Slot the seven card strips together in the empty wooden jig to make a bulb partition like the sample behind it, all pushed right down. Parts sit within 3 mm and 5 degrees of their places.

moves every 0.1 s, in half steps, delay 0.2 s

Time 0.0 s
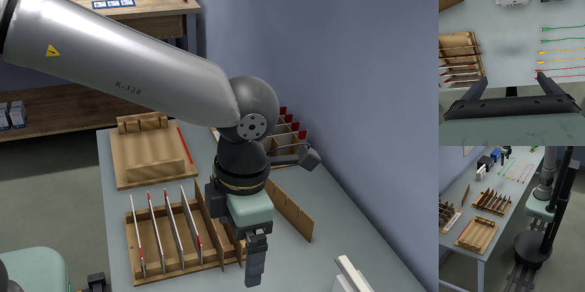C535 R506616351500600500529500404110e422525338

hold
B500503500
B500510500
B500520500
B500530500
B500539500
B500546500
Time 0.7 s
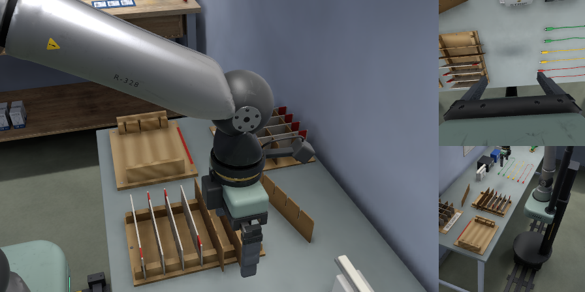C535 R503616359500600500529500404110e420525346

B500553500
B500558500
B500562500
B500565500
B500567500
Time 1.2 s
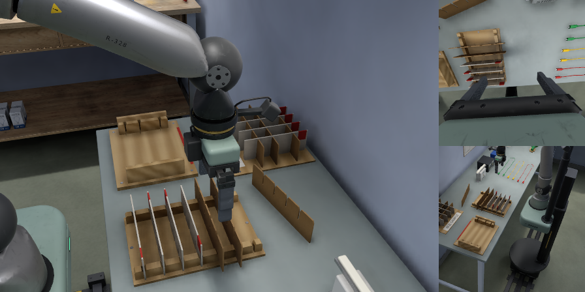C535 R495616388500600500529500404110e411525374

B500566500
B500564500
B500561500
B500557500
B500550500
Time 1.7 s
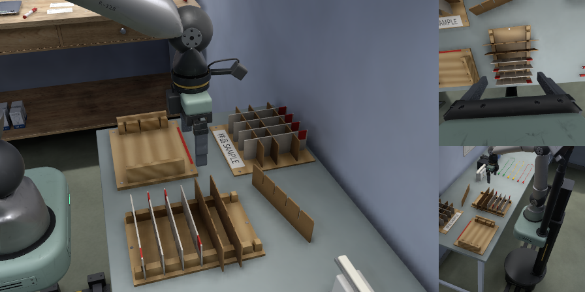C535 R484616422500600500529500404110e401525409

B500543500
B500535500
B500526500
B500516500
B500507500
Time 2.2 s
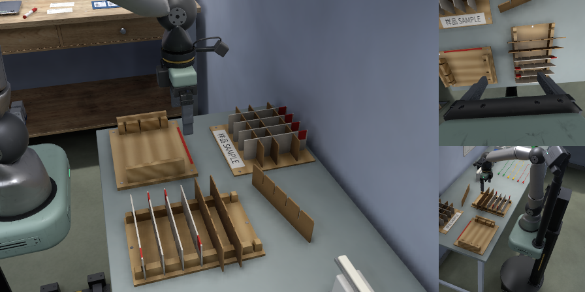C535 R478616444500600500529500404110e395525431

hold
hold
hold
hold
R513508499500508500495
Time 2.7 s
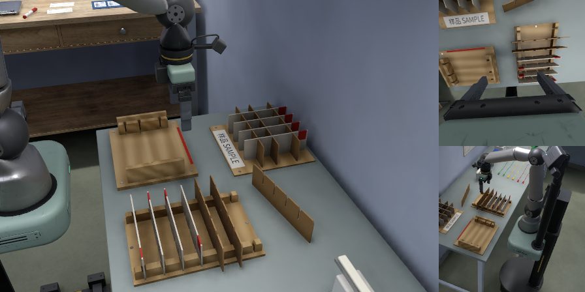C535 R477616445500600500529500404110e394525432

R528516495500518500486
R544522494500528500500
R551528492500534500491
R557532493500536500500
R558532491500538500491
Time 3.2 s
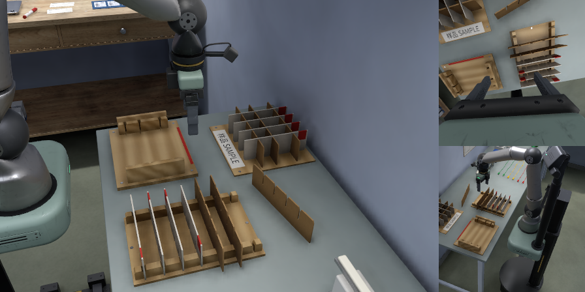C535 R486621444500600500510500400087e404526433

R558530491500538500500
R557530493501536499491
R557532493500536497500
R558532491499538499491
R558532491500538500500
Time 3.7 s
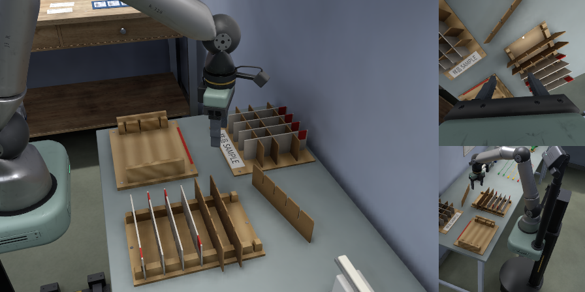C535 R502630442500600500474500404069e421532435

R558532491500538500490
R558530491500538500500
R557530493500538500491
R555532491500536497500
R558532491500536497491
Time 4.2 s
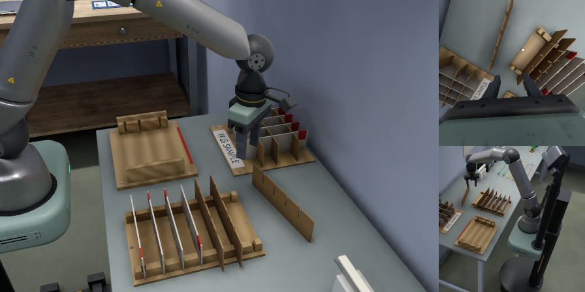C535 R518639440499600500440499420041e437541437

R558534491500538500500
R555540491500536500494
R550556494500532500500
R540570495499526499500
R521564496500514497500
